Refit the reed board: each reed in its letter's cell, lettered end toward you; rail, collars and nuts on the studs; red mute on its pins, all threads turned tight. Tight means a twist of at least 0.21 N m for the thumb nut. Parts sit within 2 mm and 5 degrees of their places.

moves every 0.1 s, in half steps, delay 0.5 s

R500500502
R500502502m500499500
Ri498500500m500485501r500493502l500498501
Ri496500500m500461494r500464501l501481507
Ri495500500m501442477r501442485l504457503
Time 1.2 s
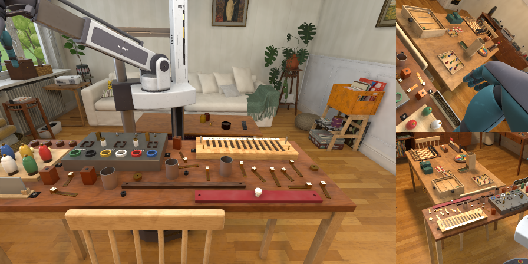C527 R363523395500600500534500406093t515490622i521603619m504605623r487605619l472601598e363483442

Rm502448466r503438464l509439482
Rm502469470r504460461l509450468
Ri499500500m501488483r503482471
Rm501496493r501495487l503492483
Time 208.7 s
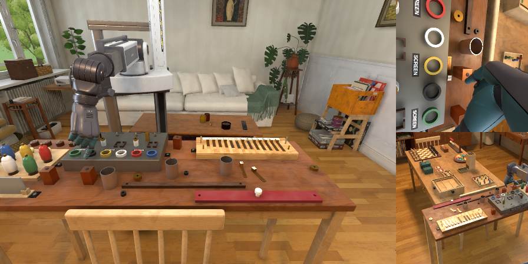C527 R407581388437576513552555434065t515490622i515603619m506536587r491531579l482532570e417524426

R502548504
R498550502
R498546502
R500538502
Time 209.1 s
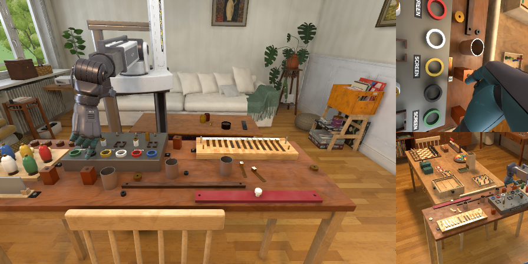C527 R408582389437576513552555434065t515490622i515603619m506536587r491531579l482532570e418525427

R496528502
R488514501
R482504502
R478500502
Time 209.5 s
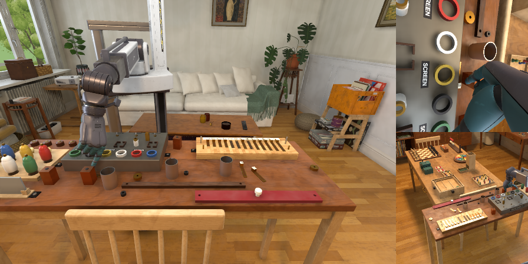C527 R410592390436576513552555435065t515490622i515603619m506536587r491531579l482532570e419533428

R478500502
R478500502
R478500502
R478502502
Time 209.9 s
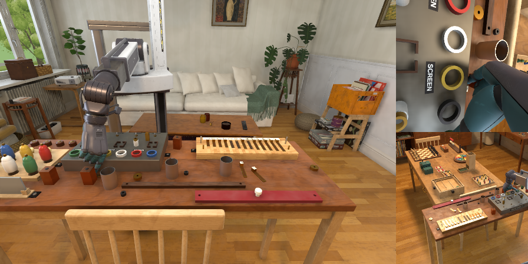C527 R409598390437576513552555435065t515490622i515603619m506536587r491531579l482532570e419538428

R478502502
R480500502
R480500502
R480502502
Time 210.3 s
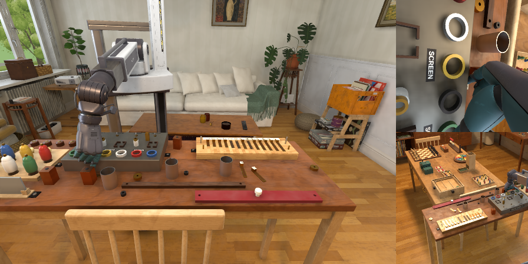C527 R404598390437576513553555435065t515490622i515603618m506536587r491531579l482532570e415538428

R482500502
R494496501
R502496500
hold
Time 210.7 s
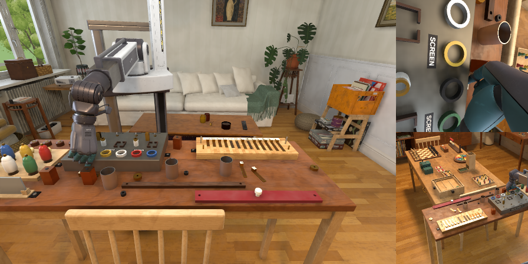C527 R400598390437576513553555435065t515490622i515603618m506536587r491531579l482532570e411538428

R500500502
hold
hold
R498484502t500503500i500498501
